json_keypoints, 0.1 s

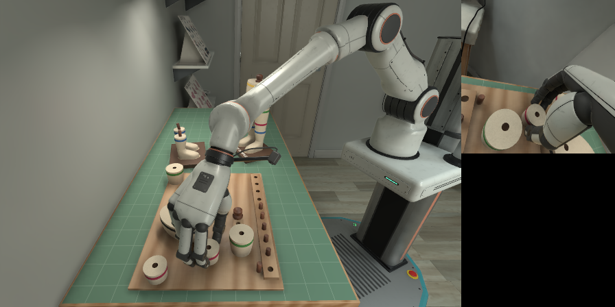R 815 122 42, 3 3 -100, 79 61 4, 42, tips 21 34 177, 33 98 178, 9 97 178, -14 57 94, -30 56 84. Base. Camera 911 464 492, -34 -79 -50, -92 39 1
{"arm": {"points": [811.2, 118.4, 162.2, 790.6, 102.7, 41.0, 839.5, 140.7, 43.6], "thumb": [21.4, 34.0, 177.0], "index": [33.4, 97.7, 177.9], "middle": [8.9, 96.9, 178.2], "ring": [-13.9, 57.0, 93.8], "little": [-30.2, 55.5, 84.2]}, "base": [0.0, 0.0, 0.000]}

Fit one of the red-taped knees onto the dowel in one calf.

{"arm": {"points": [811.1, 112.0, 184.3, 796.4, 101.0, 63.4, 833.5, 129.3, 65.3], "thumb": [21.9, 44.6, 174.9], "index": [32.9, 95.5, 177.3], "middle": [8.9, 93.6, 176.6], "ring": [-13.9, 57.0, 90.8], "little": [-29.7, 55.5, 81.6]}, "base": [0.0, 0.1, 0.000]}
